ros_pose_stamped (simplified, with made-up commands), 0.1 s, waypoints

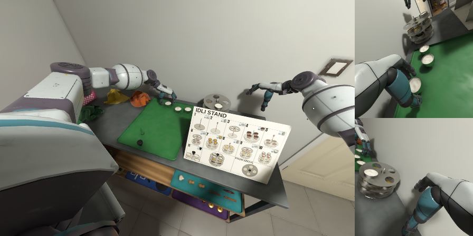R 960 103 194, 11 18 -98, 52 83 21, 119, tips 21 -14 152, 30 130 154, 6 130 154. L 703 655 45, 1 0 -100, -80 60 -1, 66, tips 22 -15 153, 34 -101 155, 9 -101 154. Base. Head 42 43. Camera 160 55 630, 54 49 -69, 67 -74 0
right_pose: {position: {x: 0.9596, y: 0.1035, z: 0.1940}, orientation: {x: 0.273, y: 0.956, z: 0.103, w: 0.030}}
right_gripper: {position: 0.1190}
right_thumb: {thumb_x: 0.0214, thumb_y: -0.0137, thumb_z: 0.1519}
right_index: {index_x: 0.0299, index_y: 0.1297, index_z: 0.1536}
right_middle: {middle_x: 0.0058, middle_y: 0.1304, middle_z: 0.1545}
left_pose: {position: {x: 0.7033, y: 0.6555, z: 0.0454}, orientation: {x: -0.446, y: 0.895, z: -0.003, w: 0.005}}
left_gripper: {position: 0.0657}
left_thumb: {thumb_x: 0.0217, thumb_y: -0.0148, thumb_z: 0.1530}
left_index: {index_x: 0.0339, index_y: -0.1011, index_z: 0.1547}
left_middle: {middle_x: 0.0087, middle_y: -0.1007, middle_z: 0.1541}
base: {forward: 0.0000, left: 0.0000, turn_left: 0.000}
head: {pan: 0.735, tilt: 0.758}

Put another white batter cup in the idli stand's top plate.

right_pose: {position: {x: 0.9596, y: 0.1033, z: 0.1944}, orientation: {x: 0.273, y: 0.956, z: 0.104, w: 0.033}}
right_thumb: {thumb_x: 0.0212, thumb_y: -0.0135, thumb_z: 0.1519}
right_index: {index_x: 0.0300, index_y: 0.1295, index_z: 0.1536}
right_middle: {middle_x: 0.0057, middle_y: 0.1302, middle_z: 0.1545}
left_pose: {position: {x: 0.7036, y: 0.6560, z: 0.0460}, orientation: {x: -0.452, y: 0.892, z: 0.000, w: 0.008}}
left_gripper: {position: 0.0542}
left_thumb: {thumb_x: 0.0217, thumb_y: -0.0224, thumb_z: 0.1530}
left_index: {index_x: 0.0339, index_y: -0.0940, index_z: 0.1547}
left_middle: {middle_x: 0.0087, middle_y: -0.0942, middle_z: 0.1541}
base: {forward: 0.0003, left: -0.0002, turn_left: 0.000}
head: {pan: 0.735, tilt: 0.757}
